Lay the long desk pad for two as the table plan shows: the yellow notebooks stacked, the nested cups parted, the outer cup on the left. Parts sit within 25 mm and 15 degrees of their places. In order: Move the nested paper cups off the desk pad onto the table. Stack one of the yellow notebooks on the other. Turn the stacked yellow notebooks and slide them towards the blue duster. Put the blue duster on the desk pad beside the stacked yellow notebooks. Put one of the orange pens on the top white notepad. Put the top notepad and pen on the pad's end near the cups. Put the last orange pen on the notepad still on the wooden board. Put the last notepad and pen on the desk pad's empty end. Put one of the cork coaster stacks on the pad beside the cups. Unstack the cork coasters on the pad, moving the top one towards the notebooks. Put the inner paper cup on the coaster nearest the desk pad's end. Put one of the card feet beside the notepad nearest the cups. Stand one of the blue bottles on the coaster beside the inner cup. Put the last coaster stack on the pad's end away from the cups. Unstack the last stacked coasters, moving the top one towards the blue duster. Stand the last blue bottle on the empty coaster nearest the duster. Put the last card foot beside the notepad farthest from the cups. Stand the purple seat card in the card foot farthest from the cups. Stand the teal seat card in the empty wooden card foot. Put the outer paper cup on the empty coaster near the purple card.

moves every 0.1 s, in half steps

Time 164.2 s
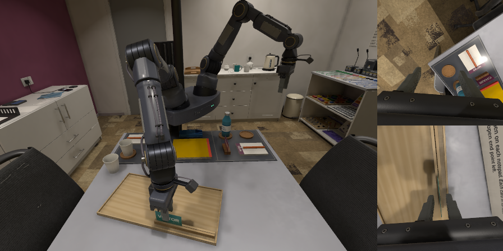C528 R476631343500600500473500404024e462517397 L620572478500600500435500424076e571477529

R500524502
R498518504
R498508502
hold
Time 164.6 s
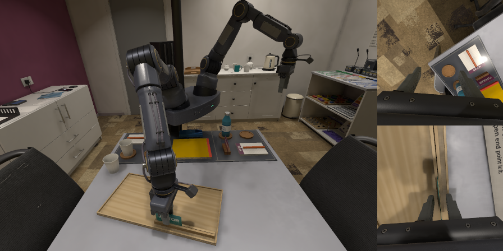C528 R476635343500600500473500404024e462520396 L620572478500600500435500424076e571477529

hold
hold
R500498502500500500476
hold
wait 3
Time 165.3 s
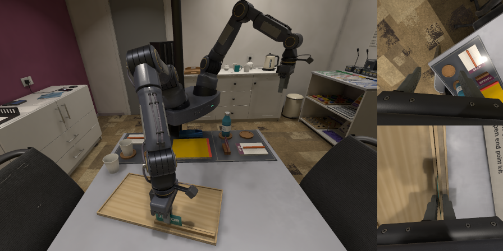C528 R476636343500600500473500404003e462520396 L620572478500600500435500424076e571477529

hold
hold
hold
R500486502
R500464502
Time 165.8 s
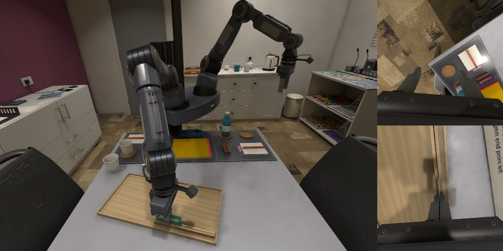C528 R476635343500600500473500404000e462520396 L620572478500600500435500424076e571477529

R502452504500502500500
R505454508500506500500
R516456521500514500500
R533450541500526500500
